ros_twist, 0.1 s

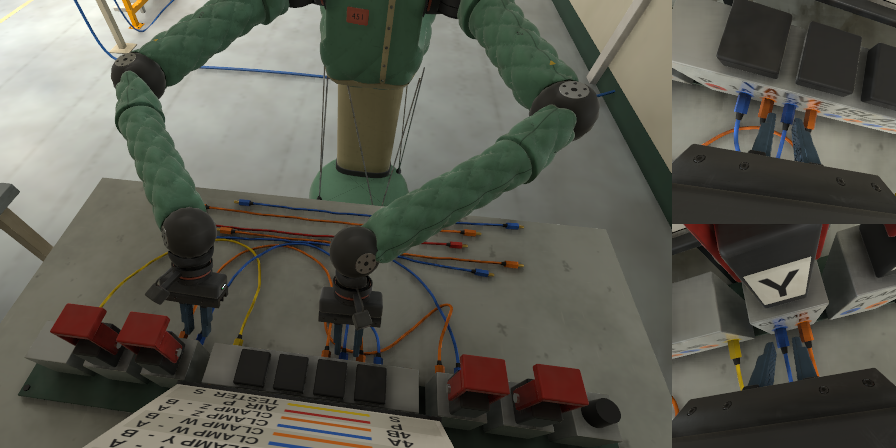R 1044 -247 71, 50 0 -86, 0 -100 0, 24. L 1037 48 69, 50 3 -86, 5 -100 0, 24. Base. Camera 1254 53 764, -59 -8 -81, -15 99 1

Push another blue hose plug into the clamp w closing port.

right_twist: {linear: {x: -0.108, y: -0.040, z: 0.056}, angular: {x: 0.01, y: 0.00, z: -0.55}}
right_gripper: {position: 0.024}
left_twist: {linear: {x: -0.109, y: 0.114, z: 0.058}, angular: {x: 0.00, y: -0.01, z: 0.59}}
left_gripper: {position: 0.024}
cmd_vel: {linear: {x: 0.000, y: 0.000}, angular: {z: 0.00}}
